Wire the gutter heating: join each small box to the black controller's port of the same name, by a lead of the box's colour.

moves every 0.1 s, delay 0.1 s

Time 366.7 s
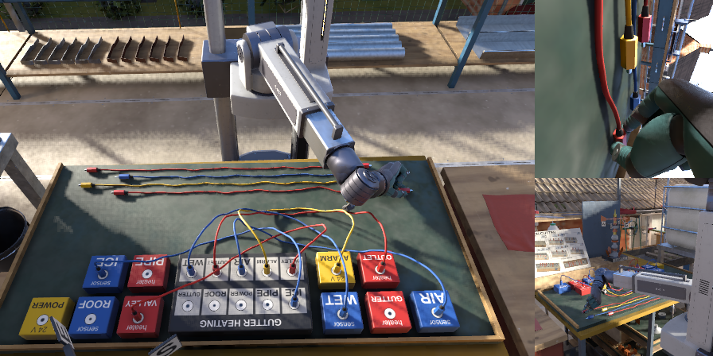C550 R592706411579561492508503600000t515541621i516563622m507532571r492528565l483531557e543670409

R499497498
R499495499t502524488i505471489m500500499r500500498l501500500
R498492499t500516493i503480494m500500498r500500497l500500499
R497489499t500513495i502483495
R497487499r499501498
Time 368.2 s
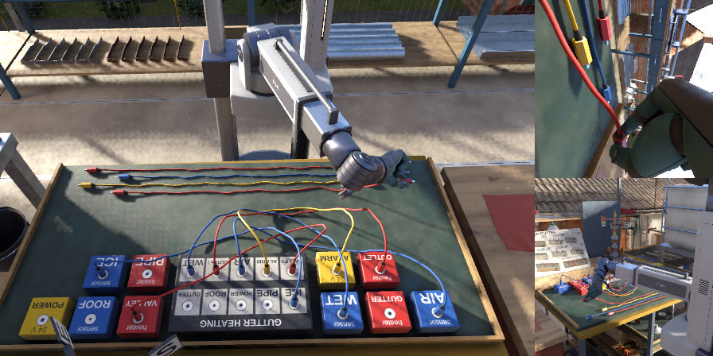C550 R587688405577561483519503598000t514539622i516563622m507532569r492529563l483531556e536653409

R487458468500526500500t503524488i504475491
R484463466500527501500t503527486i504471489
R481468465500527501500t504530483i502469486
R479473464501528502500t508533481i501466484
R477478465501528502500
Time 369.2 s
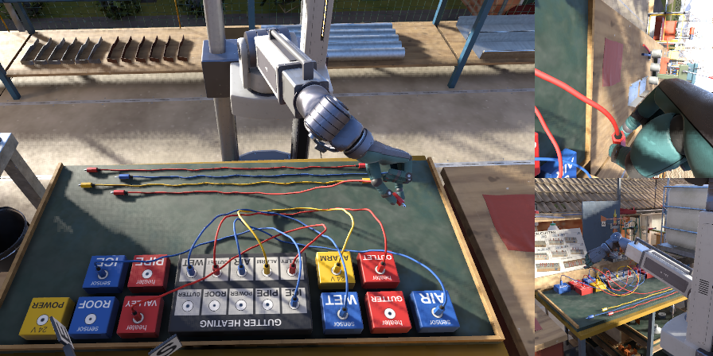C550 R563660368523570432593505537000t517539622i516561622m507532570r492529563l483531556e521627412

R465496472506527502500
R464497473508527502500t503534480
R463498475509527501500
R463499477509526500500
R462499479510526499500
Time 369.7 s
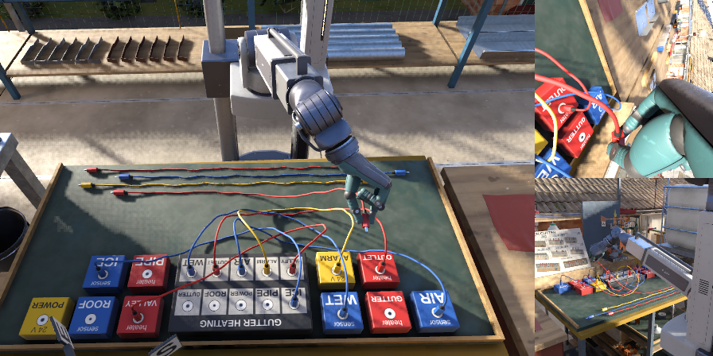C550 R543658354488580441599506488000t518539622i516561622m507532570r492529563l483531556e516622405

R463500480511526498500
R463500482511525497500
R464500483512524496500t502533480
R465500484513524494500
R466500485513523492500
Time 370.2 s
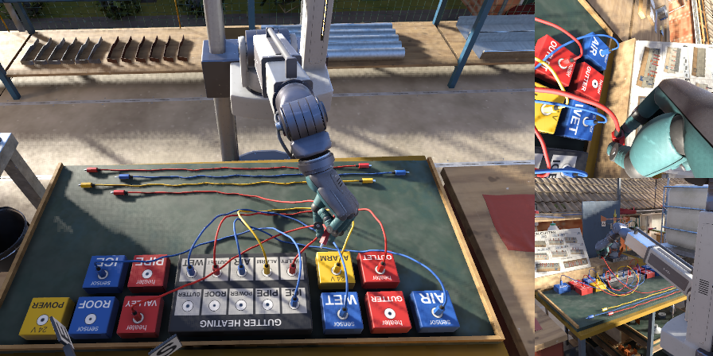C550 R523658345472591470584508446000t517539622i516561622m507532570r492529563l483531556e508617393

R468500486513522491500
R470501487512521489500t500526486i505473490m500500499
R470502487512521487500t498518492i503482495r500500499l501500500
R472504487512519485500t498514494i503485496
R474506486512518484500l501500501
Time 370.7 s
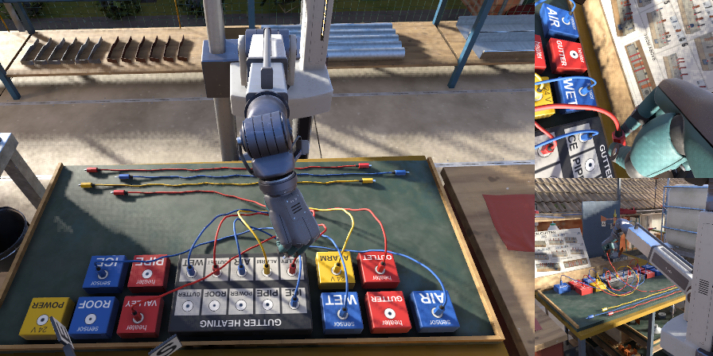C550 R507659338487599503557510419000t515539622i516562622m507532569r492529563l483531556e492614379

R475508486511517483500t501516493
R476511486510516481500
R478515486510514479500
R478518486509513478500t504517493i501487496
R479525486508511477500
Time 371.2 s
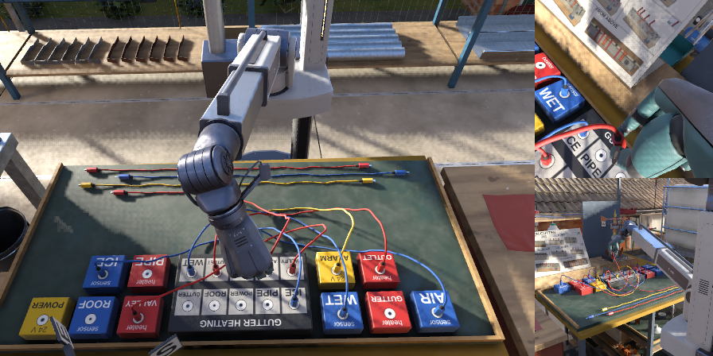C550 R496665332526594522535512407000t513538622i517561622m507532569r492529563l483531556e470624368

R480532487508509477500
R487537490505505484500
R494538495502502492500t504521491i502483495m500500501
R498532499501501497500t505525489i503479493
R499522500t505528486i503476491
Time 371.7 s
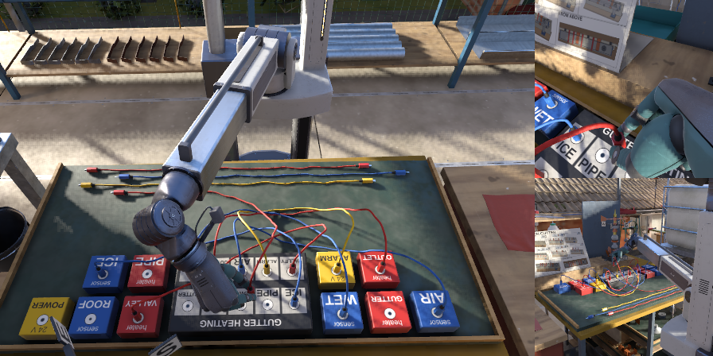C550 R490683327555579527528513405000t514538622i517561622m507532570r492529563l483531556e457646363

R500511500t505526487i501477491
Rt505516493i498485495m500500499
hold
Rt509514494i494485495
Ri499484495
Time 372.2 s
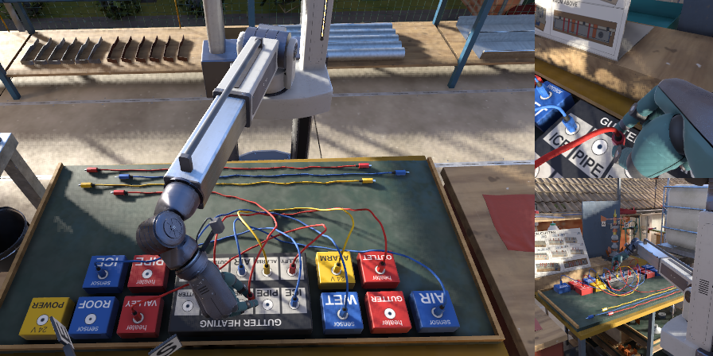C550 R490687327555579527527513405000t514539622i517562622m507532569r492529563l483531556e457648363

hold
Rt501515493i502485496
hold
R501500500
Rt499514494m500500501
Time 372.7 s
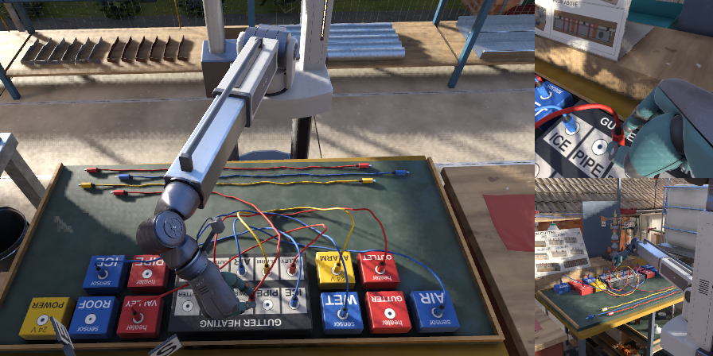C550 R490687327555579527528513405000t518539622i516562622m507532569r492529563l483531556e457648363

hold
hold
R508502502495500498500
R517506504490500496500
R518509505488500495500
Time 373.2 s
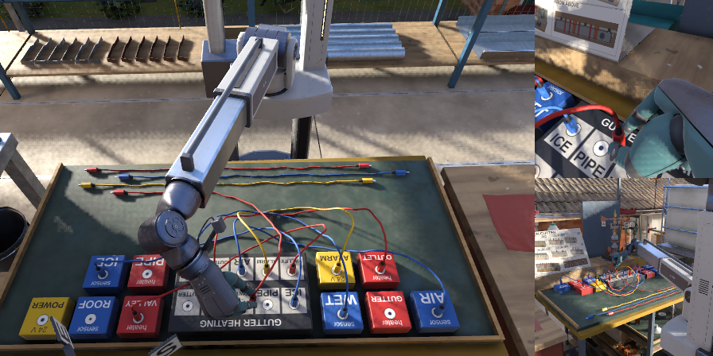C550 R493688327556579523528508404000t517540621i516563622m507532570r492529563l483531556e460651367

R513509504489500495500
R506508503493501497500
R502507501
R500505499500500499500t499514495i503484496
R500505499
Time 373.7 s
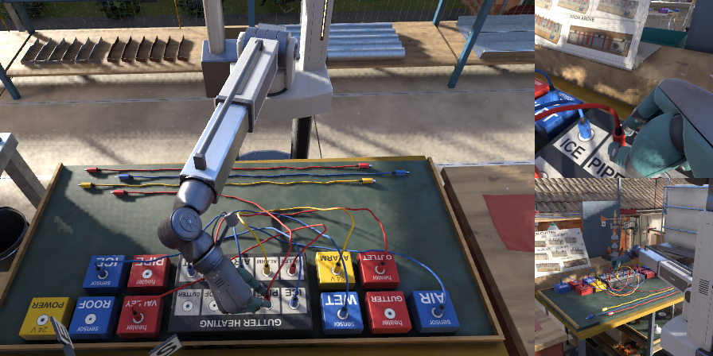C550 R498692329561578512527494404000t517540621i516563622m507532570r492529563l483531556e462658372

R499504500
R499503500t501517493
hold
Rt502522490i501484495
Rt503525488i502480493
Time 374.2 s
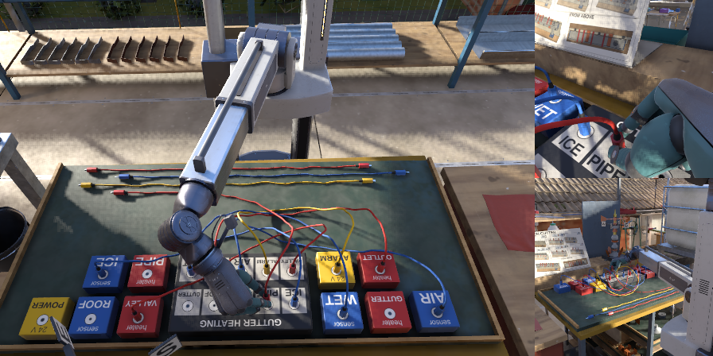C550 R498694329561578512527494404000t515537623i517560622m507532570r492529563l483531556e462659372

Rt504528486i504476491
Rt504530484i505472489
Rt505534480i507467485
R500499500
R500497500501500501500
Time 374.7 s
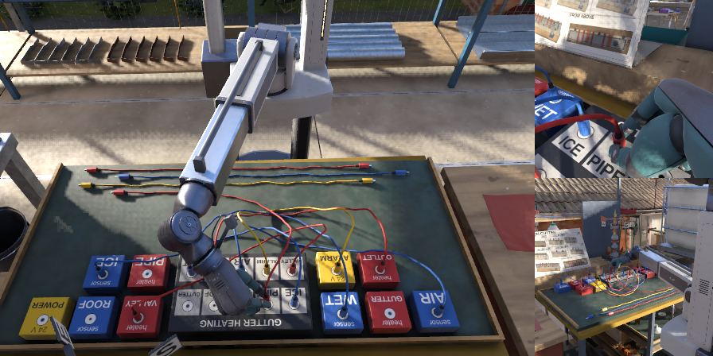C550 R498693329561578512527494404000t515539622i516561622m507532570r492529563l483531556e462659372

R501496499504500502500t505531482i506470487
R501497498507500504500t504524489i504479493m500500499
R501497497509500505500t502516493i502487496
R501497498509500505500i501486496
R501499499t503515494
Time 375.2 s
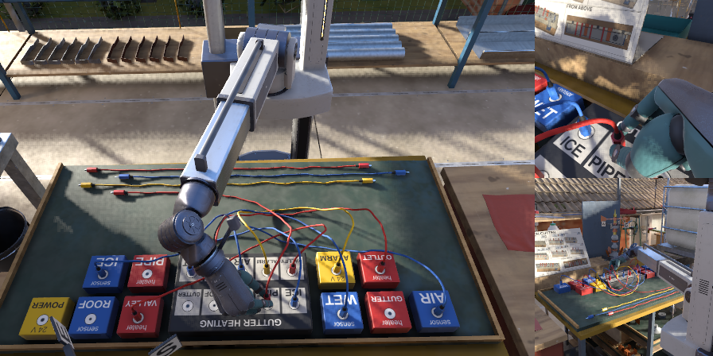C550 R498692328556580521527506404000t514539622i518562622m507532569r492529563l483531556e464653367

R500502499t504514494
R499503500
R499503500
hold
R500501499
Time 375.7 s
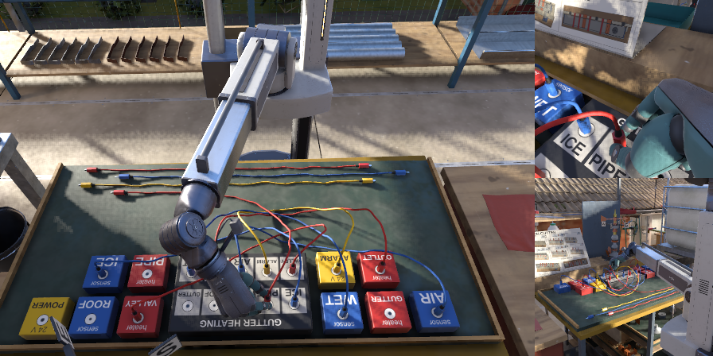C550 R498693328555580523527509404000t515539622i516562622m507532569r492529563l483531556e464654367

hold
hold
R499502501498500498500t501513495i502486496
R499504502495500497500t501510496i502488497
R500504502496500499500t501509497i501490498
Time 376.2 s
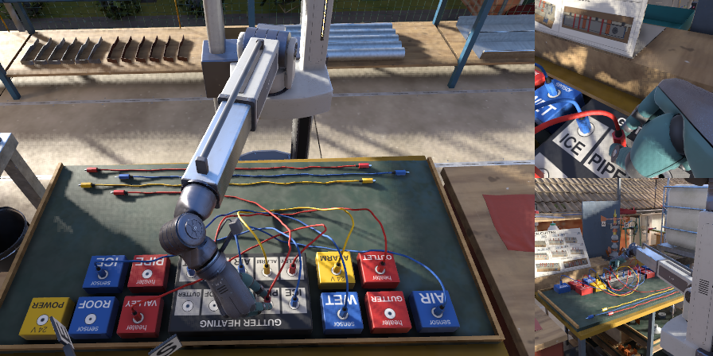C550 R498694329557580520527505404000t515539622i516562622m507532569r492529563l483531556e463656369

R500504501497500503500t501510496i502489497
R501502500497499509500t501511496i502488497
R502501500496499514500t500512496i502487497
R503501500496500517500t500513495i502486496
R503501501496500518500t500514494i502485496
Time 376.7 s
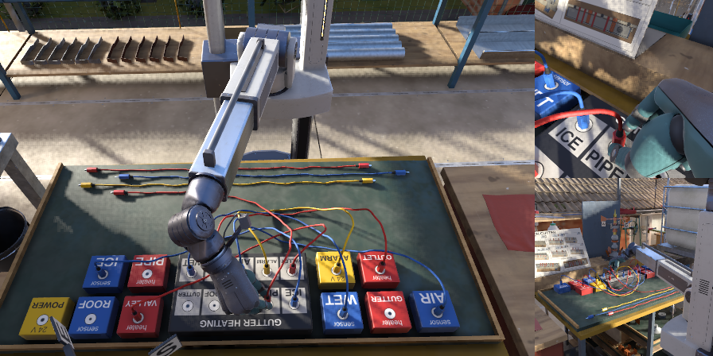C550 R498694329542590514528503404000t516539622i516562622m507532569r492529563l483531556e470652372

R503501501495499517500
R502501500495499516500
R501502500497500510500
Rt499513495
hold
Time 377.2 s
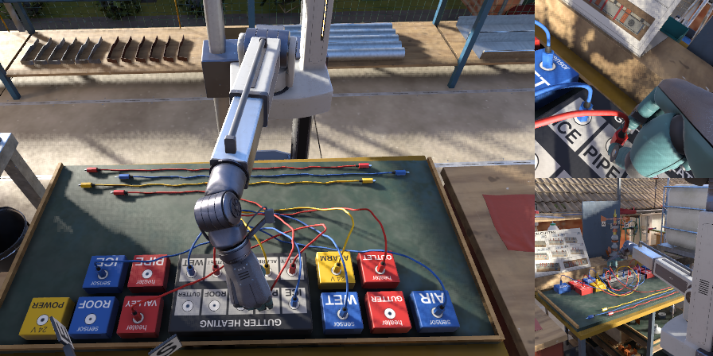C550 R499694329522597508528502404000t516539622i517562622m507532569r492529563l483531556e479648375

hold
R497502498504500496500t501522490i503476492m500500502r499501500l501500503
R496503497507500492500t503534480i506464483
R497505497504500494500t504535479i507463482m500500501l500500502
R498507499500500497500t504537478i507462481r500500499
R498509500498500499500l501500500
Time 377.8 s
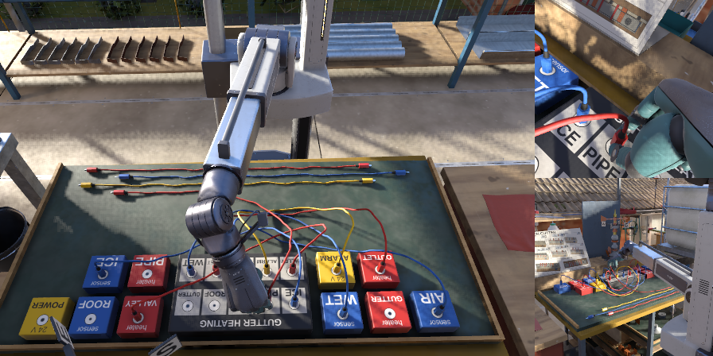C550 R498694329530595513528504404000t516539622i516561622m507532571r492529565l483531557e475649372

R498510500497500500500m500500499
R498511500497501500500
R499512500498504500500t506539476
R499512500499509500500
R499509501499514500500
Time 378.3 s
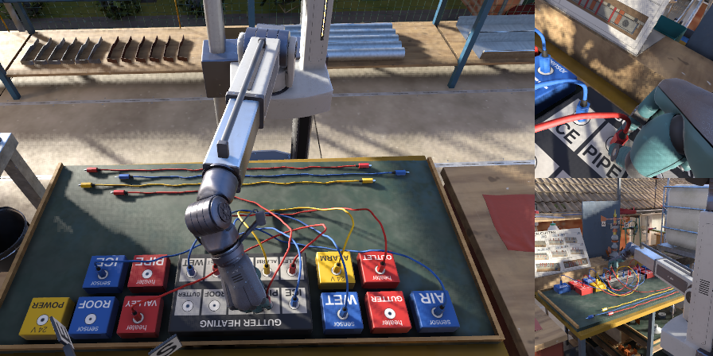C550 R498696329532595507524499403000t516539622i516561622m507532570r492529564l483531557e475652376

R499510501500517500500
R499510501500518501500
R500510501500518501500
R500510501500517501500
R499510500500511501500
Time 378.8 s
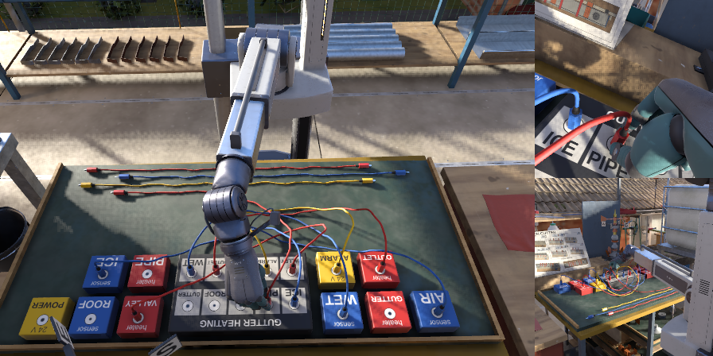C550 R499696329533594495493497400000t514541621i517562622m507532570r492529564l483531557e483653384

hold
hold
R498505499
R498501499
R498499499
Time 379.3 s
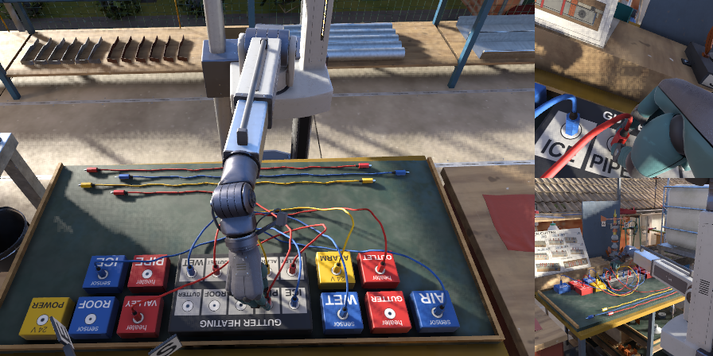C550 R499696329532595493487497401000t513540621i517562622m507532570r492529564l483531557e484652385

R498498499
R498498500
hold
R498498499
hold
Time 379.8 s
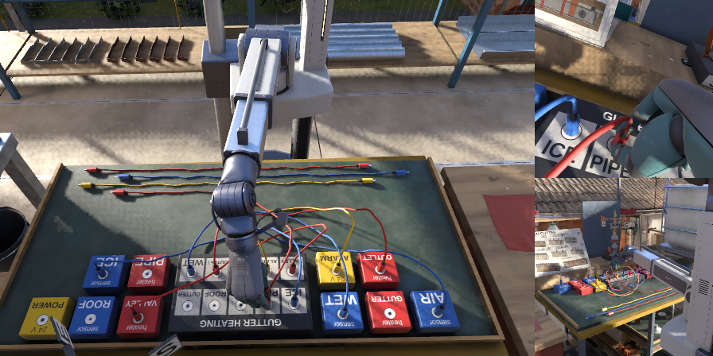C550 R499696329532595494487498401000t513540621i517562622m507532570r492529564l483531557e484652385

Rt506530484i505470488
R498499499t502511496i501490497
R498500499t500499500i500501500r500500499l500500499
Rr500500499l499500500
R497499500i500501500r500500501l500500501
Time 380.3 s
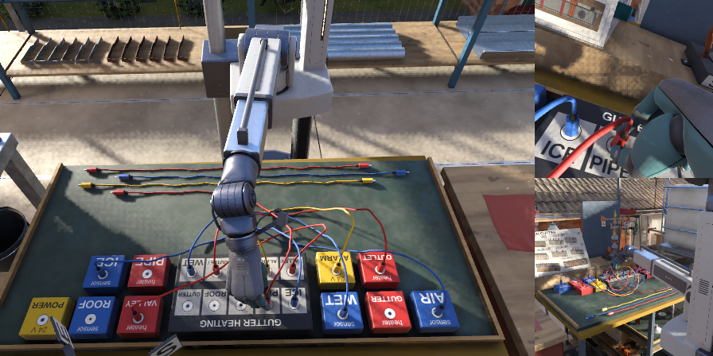C550 R498695329532595493487497401000t513538622i516564622m507532570r492529564l482531556e484652385

R491489501t500500499r500500501l501500501
R484478503t500498499i500502500l501500500
R477467504t500492500i499505501m500500504r500500503l500500504
R471460505501500500500t501491501m500501507r499500503l500499506
R466455508501500503500i499502500m500503512r499501509l500501508
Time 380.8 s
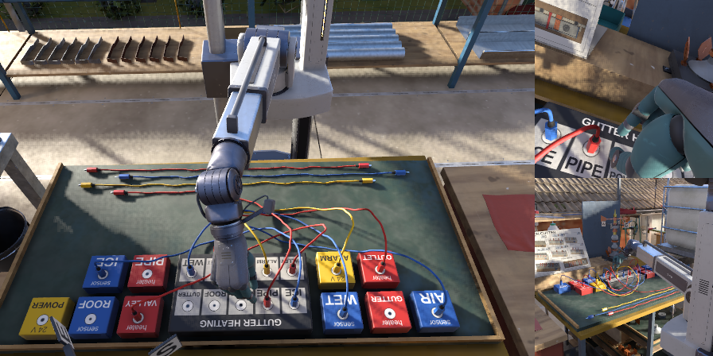C550 R489682331531595493487498401004t513532622i516568623m507532573r492529567l482530560e476640386

R462454513502499508500t502497500i500499500l500501505
R461463521503498516500t501499500i500498500r500501506
R460474527504498523500i500498500m500501503r500501503l500501502
R459485531505497527500m499501504r500501503l500501506
R460493531505497528500
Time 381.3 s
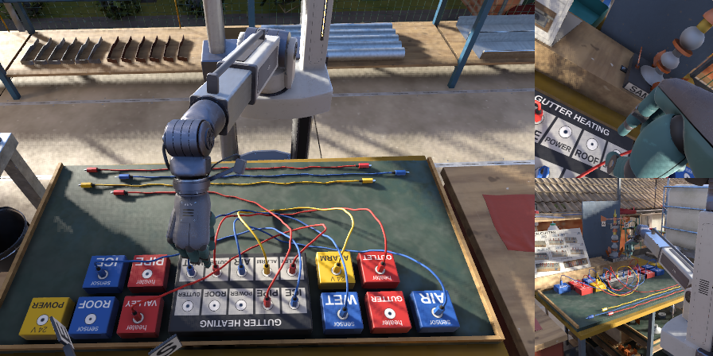C550 R466664343500600499491499400007t515529622i515566623m507535584r492531576l482532567e469622395

R460499531505497529500m500501503
R460501531504496530500
R461503531504496529500
R460507532504497529500
R459514532503496529500
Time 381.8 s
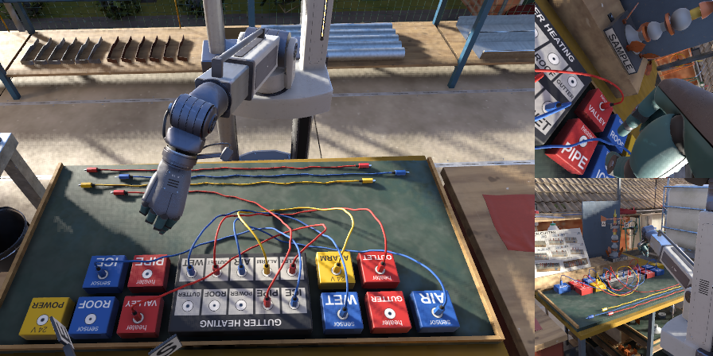C550 R442664361449586503497502400007t515529622i515566623m507536587r492531578l482532570e470626410

R461522531502496528500
R469529525502497523500
R478532517502498517500
R487529510501498510500
R494522505500499505500
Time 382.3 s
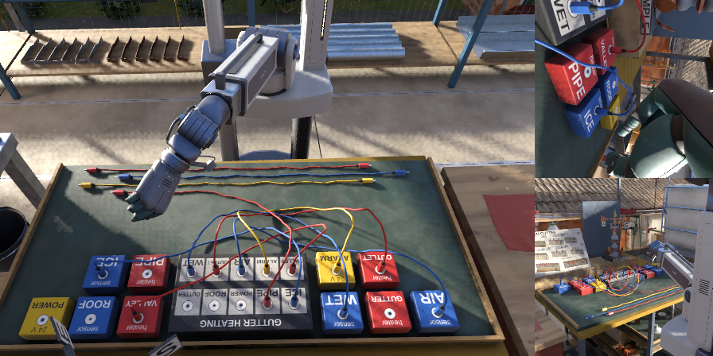C550 R425677373421562501502504400007t515529622i515566623m507536587r492531578l482532570e468646423

R497512501
hold
hold
hold
B497498500
B488493500
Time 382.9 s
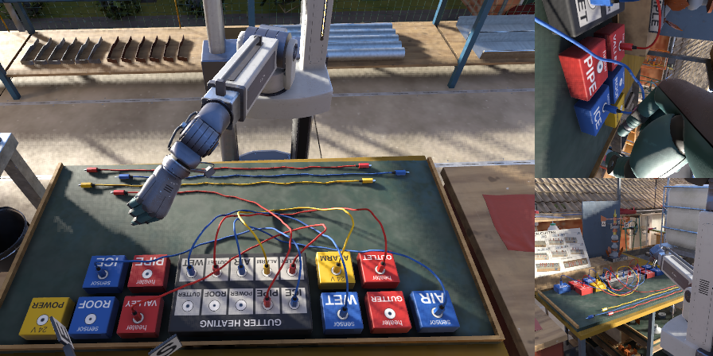C550 R425680373420560501502504400007t515529622i515566623m507536587r492531578l482532570e468649424

R499500501 B476485500
R498499503500500500500 B464478499
B456473499
B451471500
B451471500
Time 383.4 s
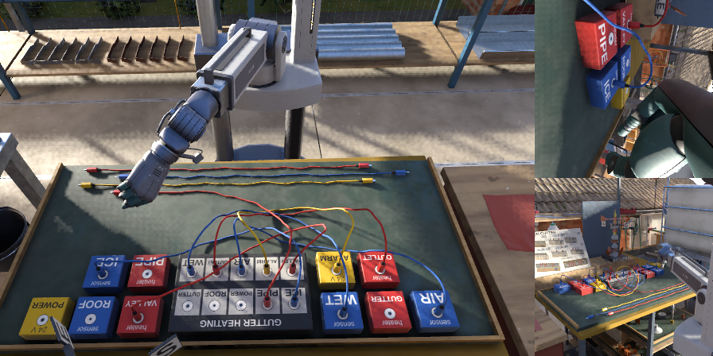C550 R412680390420560501501504400007t515529622i515566623m507536587r492531578l482532570e455649443

B454472499
B461476499
B470482500
B482489500
hold
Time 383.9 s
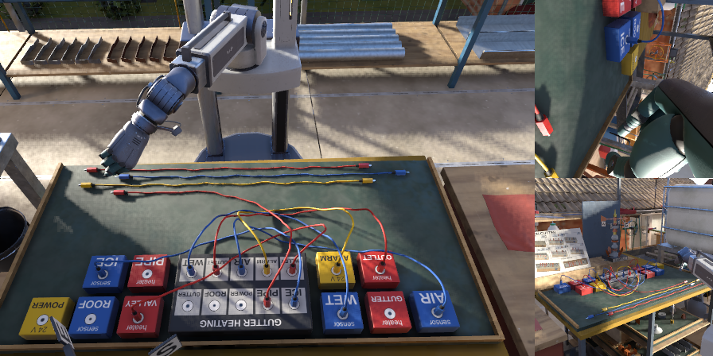C550 R398680411420560501501504400007t515529622i515566623m507536587r492531578l482532570e442649461

hold
hold
hold
hold
hold
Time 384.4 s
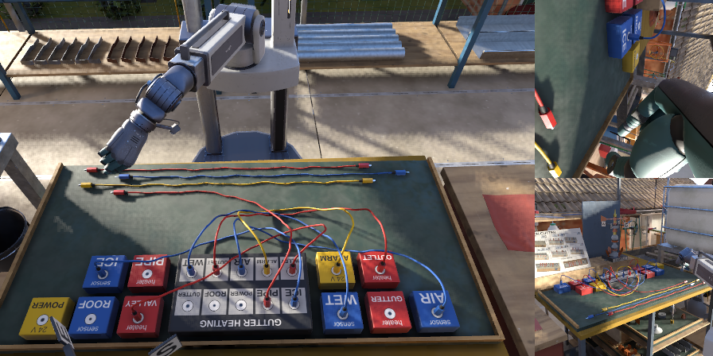C550 R398680411420560501501504400007t515529622i515566623m507536587r492531578l482532570e442649462

hold
R500509499
R500518498
R500524498500499499500
R500525499
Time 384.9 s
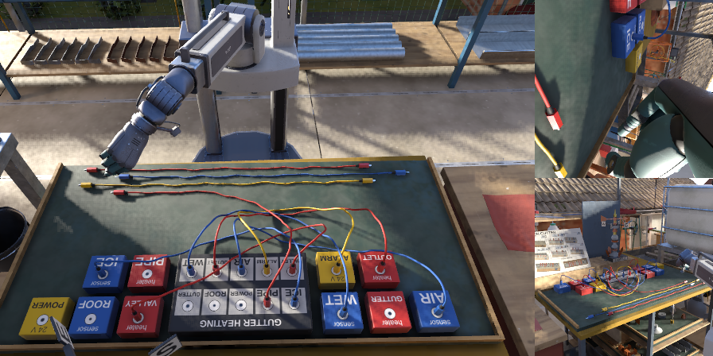C550 R398685411420560501501504400007t515529622i515566623m507536587r492531578l482532570e442654462

R500521499
R500515499
R500508499
hold
hold
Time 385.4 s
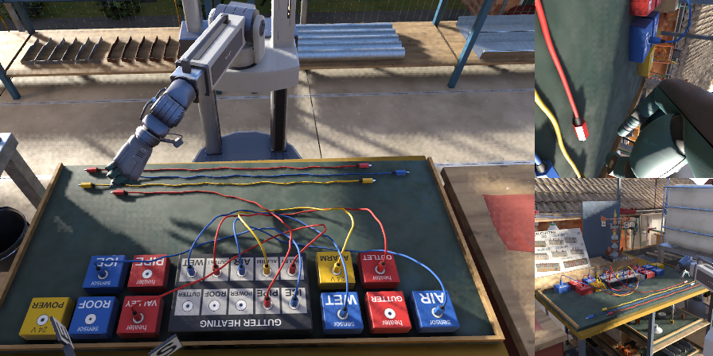C550 R398693411421561501502504400007t515529622i515566623m507536587r492531578l482532570e442660462

R500512499
R500523499
R500524499
R500520499499500500500
R500515500
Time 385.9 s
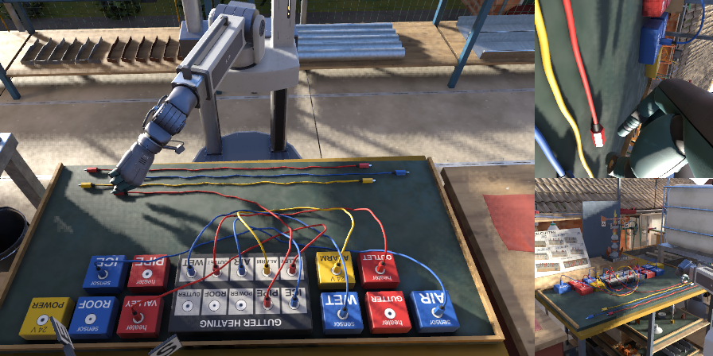C550 R398702411421561501502504400007t515529622i515566623m507536587r492531578l482532570e442667462

R500510500
R500507499
R500504499
R500503499
hold
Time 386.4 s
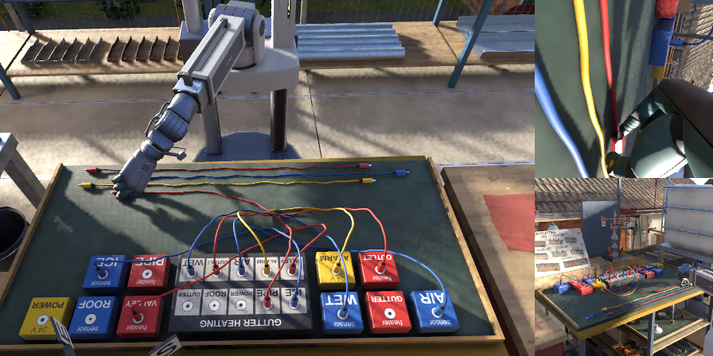C550 R398706411421561500502503400007t515529622i515566623m507536587r492531578l482532570e442670462

R499502499
Rt501500500
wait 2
Rt501504500i501496500
R499503499t501505500i501495499
hold
Rt501506500
R499504500t501506500i500498500
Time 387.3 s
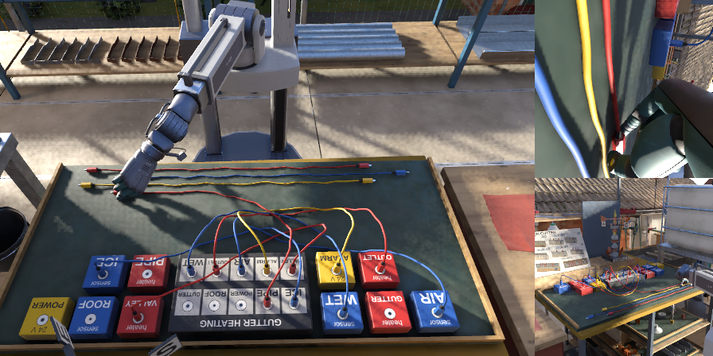C550 R398706411421561500502502400004t514532622i515565622m507536587r492531578l482532570e442670462

Ri500499500
Rt502506499i500504500
Rt502506499
Rt502506499
Ri500504500
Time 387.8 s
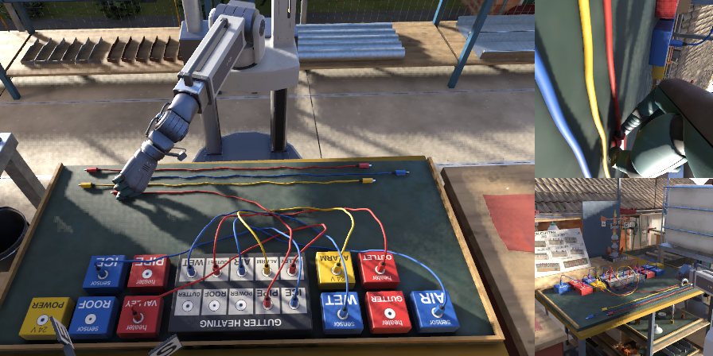C550 R398706411420561500502502400000t513537622i515567622m507537587r492531578l482532570e442671462

Rt502505500i500505501
Rt502506500
hold
Rt503509496i501496499m500499499
R499503498t504522488i503481495m500498496r500499496l501500497
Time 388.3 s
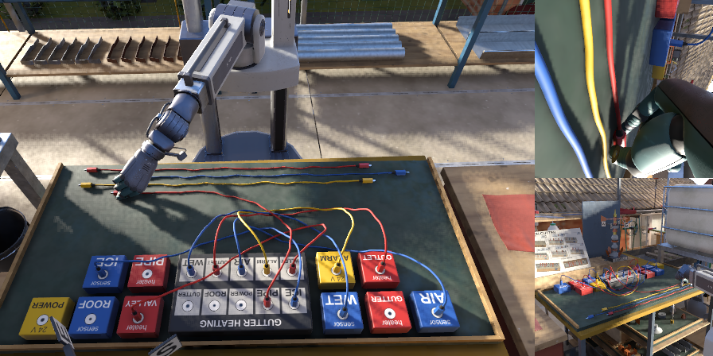C550 R398706411420561500502503400000t513539623i515568623m506537587r492531578l482532570e442671462

R499502498t507534480i506468489l502499496
Rt506533479i506466486m500498496r500499496
R499502500t505530482m500498496r500499496l502499496
Ri506468487m500498496r500499496l501499496
Rm500498496r500499496l501499496
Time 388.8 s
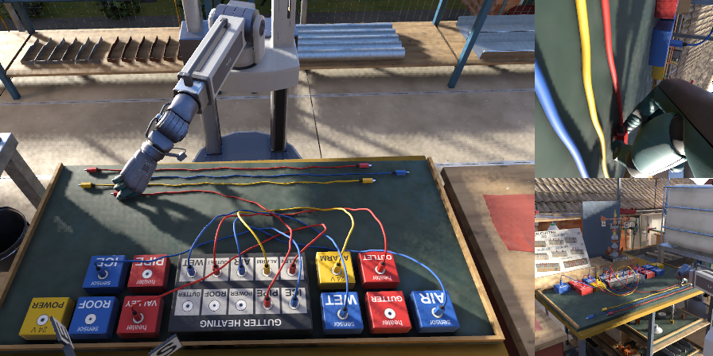C550 R398706411421561500502502400000t515543621i516565622m506537584r492530573l483531565e442670462

Rm500498496r500499496l501500496
Rm500498496r500499496
Rm500499496r500499496l500500498
Rm500499496r500499496l500500498
R499501500
Rm500499496r500500497l500501499
R499500500
R499499500m501499496r500500497l500501499
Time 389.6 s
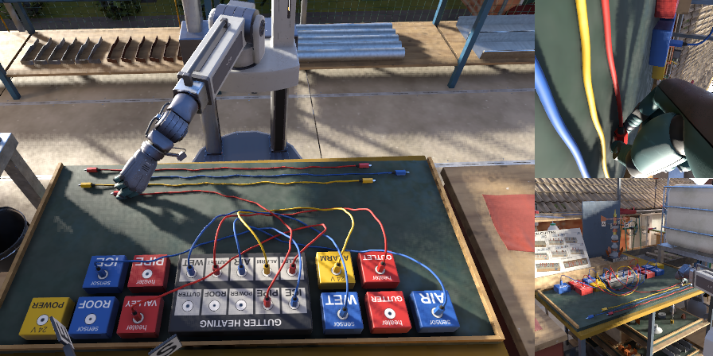C550 R398706411421561500502503400000t515543621i515565622m506536578r492528566l483530557e442670462

R500498499t504527485i505470489m501499496
R500496499t502519490i503479493r500500497
R500494499t501512495i502487497m500499497l501500499
R500492500m500498498l501500500
R502489500m500498498r499501499
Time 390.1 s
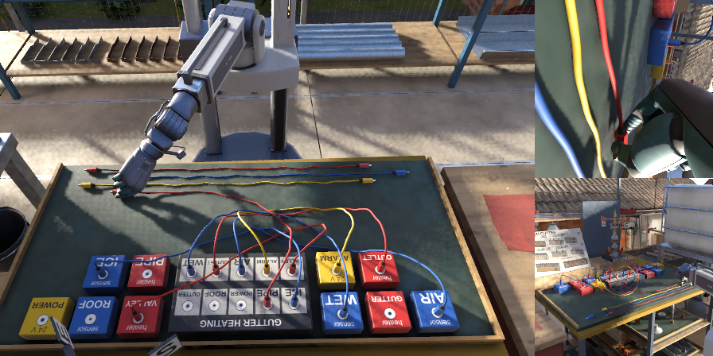C550 R398704411421561500502503400000t514542621i516565622m507535573r492528563l483531556e442668462

R502487499m500499498
R501491499m500499498
hold
hold
hold
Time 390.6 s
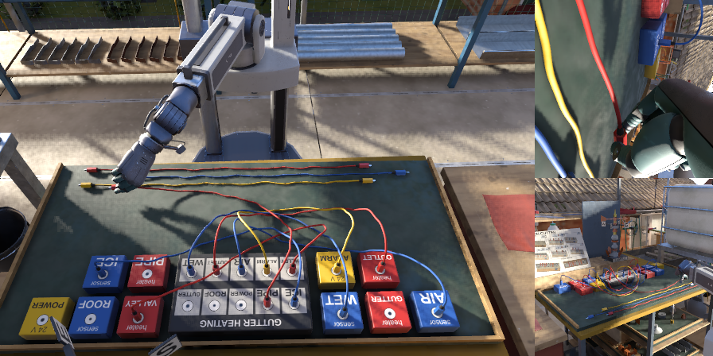C550 R399700411421561500502503400000t514542621i516565622m507533571r492529564l483531556e442665462

hold
hold
R500501499
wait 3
R505488498500500498500
R509474497500501496500
R511463495500503491500
